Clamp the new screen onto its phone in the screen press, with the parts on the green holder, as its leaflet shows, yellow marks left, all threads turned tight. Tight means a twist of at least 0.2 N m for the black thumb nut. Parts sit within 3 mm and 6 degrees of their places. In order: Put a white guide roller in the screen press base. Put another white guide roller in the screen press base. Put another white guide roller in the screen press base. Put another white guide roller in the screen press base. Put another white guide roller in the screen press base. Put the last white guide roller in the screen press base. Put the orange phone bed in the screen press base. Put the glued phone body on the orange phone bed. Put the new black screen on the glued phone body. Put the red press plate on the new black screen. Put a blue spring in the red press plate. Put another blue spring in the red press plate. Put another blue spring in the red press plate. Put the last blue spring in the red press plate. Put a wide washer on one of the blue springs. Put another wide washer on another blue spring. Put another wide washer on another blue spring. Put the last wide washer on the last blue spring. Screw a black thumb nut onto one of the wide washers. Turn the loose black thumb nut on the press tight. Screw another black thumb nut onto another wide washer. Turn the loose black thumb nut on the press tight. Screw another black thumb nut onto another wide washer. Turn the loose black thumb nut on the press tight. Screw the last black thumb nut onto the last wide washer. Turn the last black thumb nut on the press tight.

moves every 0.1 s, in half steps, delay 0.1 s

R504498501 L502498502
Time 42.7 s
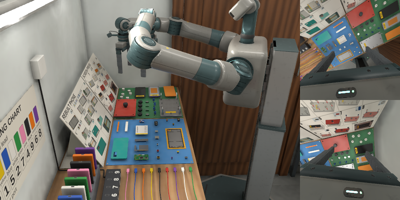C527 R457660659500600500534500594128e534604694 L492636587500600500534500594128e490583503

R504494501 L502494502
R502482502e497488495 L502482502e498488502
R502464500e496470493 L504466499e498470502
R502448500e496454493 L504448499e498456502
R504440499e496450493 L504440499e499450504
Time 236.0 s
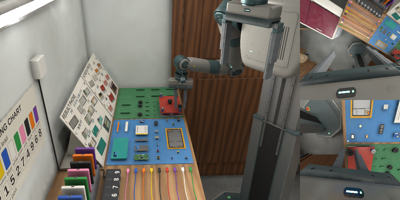C527 R536700608500600500401500514036e614649637 L559576436500600500438500579128e628524389

R500478502500492500500e483480535
R500454502500484500500e466460567
R494424508500474500500e437430609
R481412517500466500500e409402631
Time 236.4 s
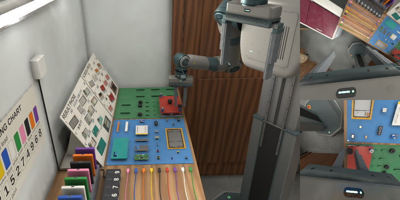C527 R536695608500600500400500508036e612646642 L559576436500600500438500579128e628524389

R451430536500460500500e400402617
R422462555500458498500e405420585
R402488565498458498500e414440556
R397500569498458500500e421450542
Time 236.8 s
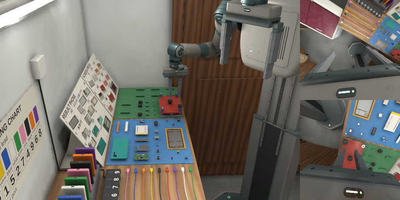C527 R526684616500600501401500484036e596630663 L559576436500600500438500579128e629524389

R397506571498458502500
R397512571500458502500e433472519
R398516573500458502500e433478511
R397522571500460502500
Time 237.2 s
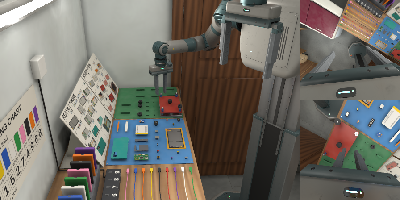C527 R505687630501600500410501456036e579621670 L559576436500600500438500579128e629524389

R401528570500460502500
R403536567500458502500
R410544564500458502500
R421552557501460504500
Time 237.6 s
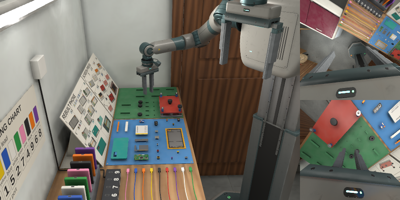C527 R489692641501600499423500437036e569617671 L559576436500600500438500579128e629524389

R444556542501466504500
R465556526503474503500
R484546512502484502500
R497532505
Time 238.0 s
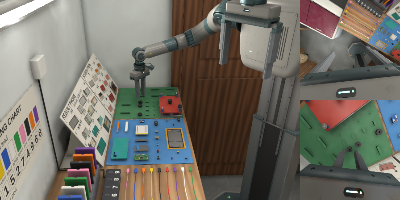C527 R479702648501600500437500423036e559616670 L559576436500600500438500579128e629524389

R502516500500498502500
R504506499
hold
hold
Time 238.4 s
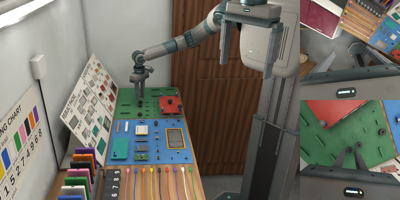C527 R478706649500600500438500421036e558617669 L559576436500600500438500579128e629524389

R502504502500500500503
R503510503
R503522503
R502530502
R502530500
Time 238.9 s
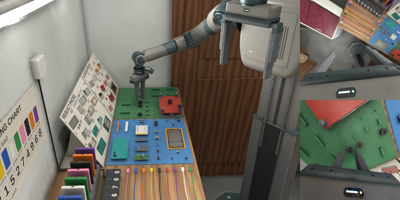C527 R478708649500600500438500421039e558618668 L559576436500600500438500579128e629524389

R504524499
R504514499
hold
hold
